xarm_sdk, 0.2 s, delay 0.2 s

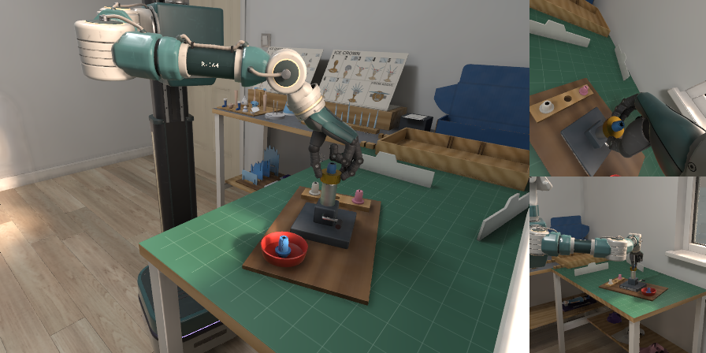R 632 103 941, 0 1 -100, 53 85 1, 33, tips 13 23 124, 25 71 126, 6 71 125, -10 40 60, -21 40 54. Camera 1063 -342 1179, -77 51 -39, 54 84 4
arm.set_servo_cartesian([631.9, 102.6, 941.2, 179.6, -0.6, 148.3])
arm.set_gripper_position(296)
arm.move_thumb(13.2, 22.6, 124.1)
arm.move_index(24.7, 71.0, 125.6)
arm.move_middle(5.8, 71.0, 124.8)
arm.move_ring(-9.5, 40.2, 60.1)
arm.move_little(-20.9, 39.6, 54.5)

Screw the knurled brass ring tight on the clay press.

arm.set_servo_cartesian([631.7, 103.4, 942.7, 180.4, -1.3, 112.0])
arm.set_gripper_position(164)
arm.move_thumb(17.5, 41.9, 119.0)
arm.move_index(23.0, 60.1, 123.4)
arm.move_middle(5.6, 62.0, 122.0)
arm.move_ring(-9.5, 40.7, 57.5)
arm.move_little(-20.9, 40.3, 52.8)
